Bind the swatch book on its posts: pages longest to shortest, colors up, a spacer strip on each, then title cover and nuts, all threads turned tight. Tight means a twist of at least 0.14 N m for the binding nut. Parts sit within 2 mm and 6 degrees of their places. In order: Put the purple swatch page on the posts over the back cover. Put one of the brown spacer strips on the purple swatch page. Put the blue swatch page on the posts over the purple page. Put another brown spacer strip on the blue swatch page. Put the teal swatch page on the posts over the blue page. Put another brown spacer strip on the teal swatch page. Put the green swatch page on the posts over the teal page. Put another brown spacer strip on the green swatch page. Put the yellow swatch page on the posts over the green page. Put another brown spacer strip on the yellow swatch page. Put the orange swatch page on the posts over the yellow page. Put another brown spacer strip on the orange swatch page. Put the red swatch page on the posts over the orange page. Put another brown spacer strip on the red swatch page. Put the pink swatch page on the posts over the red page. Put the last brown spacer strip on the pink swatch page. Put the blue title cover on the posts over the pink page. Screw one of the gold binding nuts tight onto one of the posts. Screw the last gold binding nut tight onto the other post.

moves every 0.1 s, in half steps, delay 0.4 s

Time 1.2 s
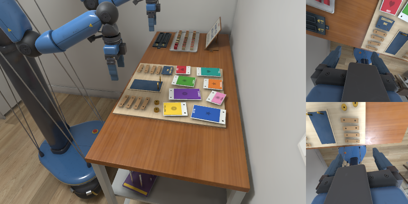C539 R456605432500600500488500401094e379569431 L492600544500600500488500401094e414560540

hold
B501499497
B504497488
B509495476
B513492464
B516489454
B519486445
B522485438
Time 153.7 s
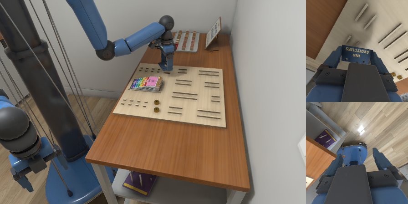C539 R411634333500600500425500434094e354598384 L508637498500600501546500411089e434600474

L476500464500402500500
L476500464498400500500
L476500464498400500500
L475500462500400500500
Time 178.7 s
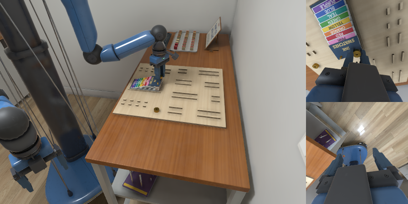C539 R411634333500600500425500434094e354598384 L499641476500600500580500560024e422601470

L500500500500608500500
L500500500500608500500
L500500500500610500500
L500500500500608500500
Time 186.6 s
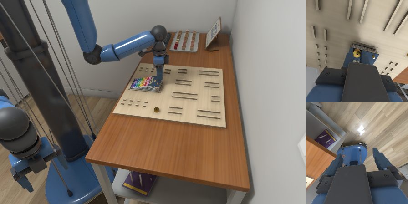C539 R412634333500600500425500434094e354598384 L500641476500600500466500406024e422601470

L498500502500608500500
L500500500500608500500
L500500500500610500500
L500500500500610500500
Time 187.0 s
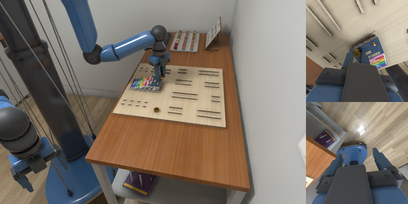C539 R412634333500600500425500434094e354598384 L499641476500600500408500461024e422601470

L500500500500606500500
L500500500500600500500
L500500500500590500510
L500500500500568500500
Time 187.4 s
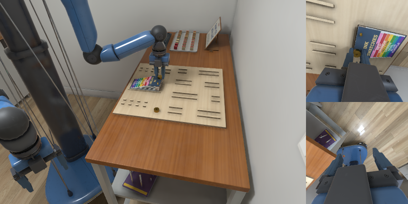C539 R411634333500600500425500434094e354598384 L499641476500600500409500542024e422601470

L500500500500542500500
L500500500500506500500
L500500500500474500500
L500500500500442500500
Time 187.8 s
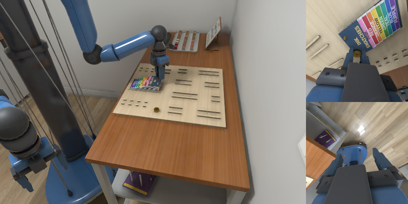C539 R411634333500600500425500434094e354598384 L499641476500600500458500591024e422601470

L500500500500420500500
L500498500500404500500
L500498500500396500500
L500500500500392500500
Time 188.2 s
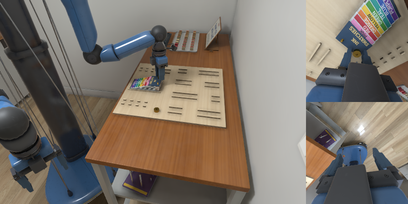C539 R412634333500600500425500434094e354598384 L499641476500600500455500589034e422601470

L500500500500390500500
L498500500500390500500
L498500502500390500500
L500500502500390500500
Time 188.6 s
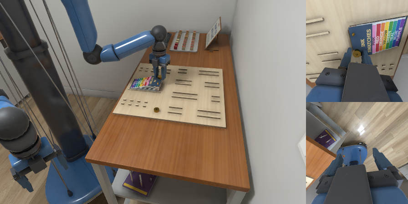C539 R411634333500600500425500434094e354598384 L499641476500600500407500536034e422601470

L500498500500390500500
L500498500500390500500
L500500500500390500500
L500500500500390500500
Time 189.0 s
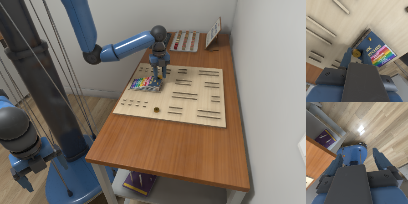C539 R411634333500600500425500434094e354598384 L499641476500600500411500454034e422601470

L500500500500390500500
L500500500500392500500
L500500500500392500500
L500498500500390500500
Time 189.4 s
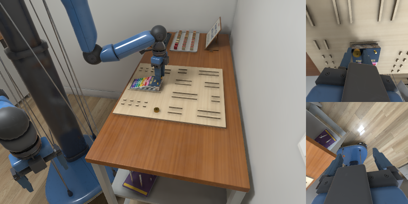C539 R412634333500600500425500434094e354598384 L499641476500600500474500403034e422601470

L500498500500390500500
L500500500500390500500
L500500500500392500500
L500500500500400500500
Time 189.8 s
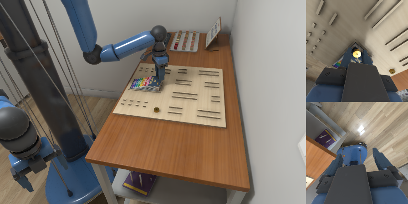C539 R411634333500600500425500434094e354598384 L499641476500600500554500416034e422601470

L498500500500410500481
L498500500500432500500
L500500500500454500500
L500498500500476500500
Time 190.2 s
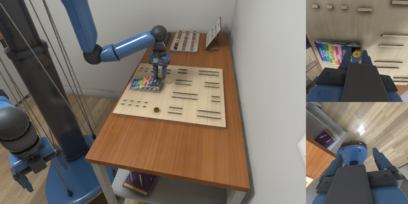C539 R411634333500600500425500434094e354598384 L500641476500600500598500482034e422601470

hold
hold
hold
hold
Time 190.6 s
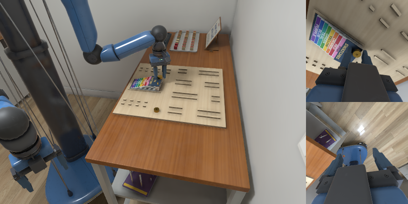C539 R411634333500600500425500434094e354598384 L499641476500600500596500527025e422601470

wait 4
L498498500500516498500
L498498500500536498500
L498498500500560500500
L498498500500580500500
L498498500500596500500
